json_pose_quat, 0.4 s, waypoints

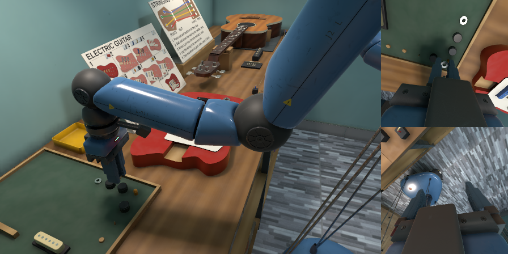R 357 -382 118, 0 0 -100, -5 -100 0, 94. L 483 433 89, 0 -1 -100, 47 -89 1, 17. Base. Camera 8 630 529, 61 -57 -55, -70 -71 -4
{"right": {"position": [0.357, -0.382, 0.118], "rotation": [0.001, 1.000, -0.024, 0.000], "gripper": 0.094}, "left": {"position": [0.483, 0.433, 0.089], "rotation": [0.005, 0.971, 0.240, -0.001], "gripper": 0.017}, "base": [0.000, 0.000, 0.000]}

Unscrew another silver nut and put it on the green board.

{"left": {"position": [0.484, 0.465, 0.026], "rotation": [-0.001, 0.982, 0.191, -0.001], "gripper": 0.000}}
